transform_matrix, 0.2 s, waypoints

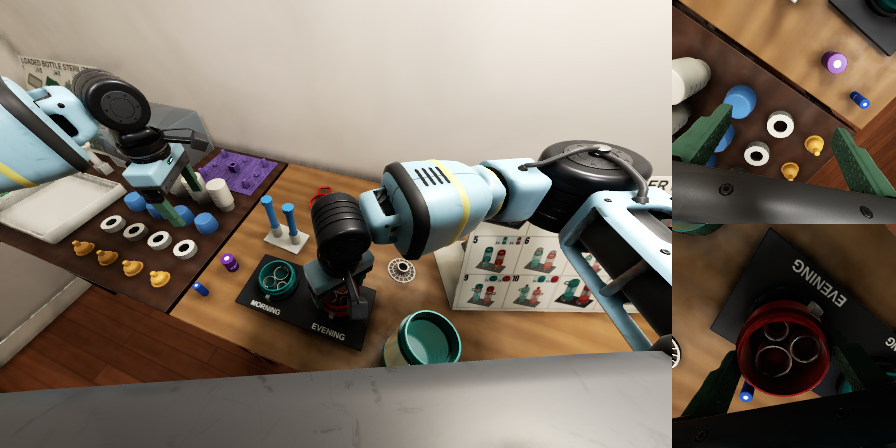R 360 -21 77, 0 -1 -100, -45 89 -1, 83. L 537 299 171, 0 0 -100, -100 1 0, 95. Base. Camera 176 -4 518, 63 -4 -77, -6 -100 0
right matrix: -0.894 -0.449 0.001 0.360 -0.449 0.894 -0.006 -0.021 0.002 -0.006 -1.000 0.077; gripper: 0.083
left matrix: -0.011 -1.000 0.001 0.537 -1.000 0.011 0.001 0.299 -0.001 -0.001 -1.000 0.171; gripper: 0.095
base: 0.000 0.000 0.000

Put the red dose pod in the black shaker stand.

right matrix: -0.894 -0.448 0.001 0.359 -0.448 0.894 -0.005 -0.019 0.001 -0.005 -1.000 0.067; gripper: 0.074
left matrix: 0.005 -1.000 0.003 0.537 -1.000 -0.005 0.003 0.299 -0.003 -0.003 -1.000 0.171
base: 0.001 0.000 0.000
